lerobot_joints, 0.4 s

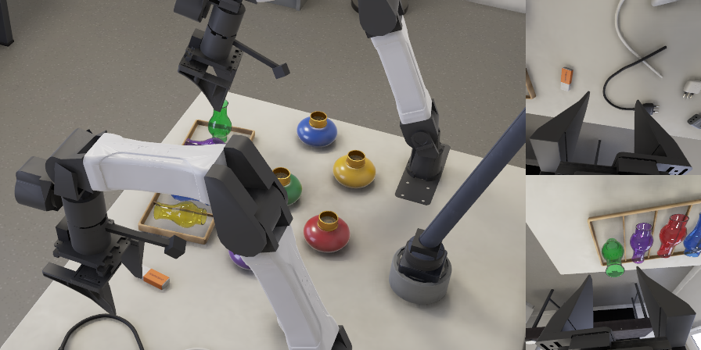R joints 10 25 76 64 89 1, 459 -225 112, 26 6 -96, -17 98 1, 73. L joints 0 26 76 80 87 -3, 397 296 108, -3 -5 -100, 4 100 -5, 75. Camera -78 1066 1100, 25 -72 -65, -93 -36 4
{"right_j1.pos": 10.4, "right_j2.pos": 24.7, "right_j3.pos": 75.8, "right_j4.pos": 63.8, "right_j5.pos": 89.3, "right_j6.pos": 0.6, "right_grip.pos": 98, "left_j1.pos": -0.4, "left_j2.pos": 26.2, "left_j3.pos": 75.5, "left_j4.pos": 80.0, "left_j5.pos": 87.3, "left_j6.pos": -2.7, "left_grip.pos": 100}

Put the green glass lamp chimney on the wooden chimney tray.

{"right_j1.pos": 10.3, "right_j2.pos": 20.0, "right_j3.pos": 71.8, "right_j4.pos": 71.9, "right_j5.pos": 89.4, "right_j6.pos": 0.6, "right_grip.pos": 98, "left_j1.pos": -0.4, "left_j2.pos": 26.2, "left_j3.pos": 75.5, "left_j4.pos": 80.0, "left_j5.pos": 87.3, "left_j6.pos": -2.7, "left_grip.pos": 100}
